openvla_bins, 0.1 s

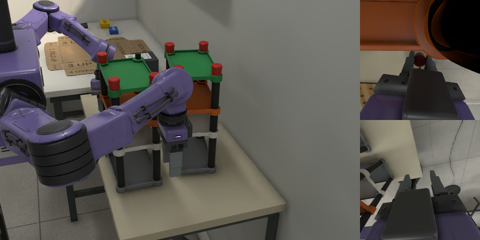R -20 109 1039, -1 87 49, 28 47 -84, 52. L -247 -20 1453, 3 96 26, -99 7 -13, 30. Base. Camera 821, 1 -87 -49

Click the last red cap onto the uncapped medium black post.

128 128 128 128 128 128 140 128 111 119 128 128 128 0 128 128 128
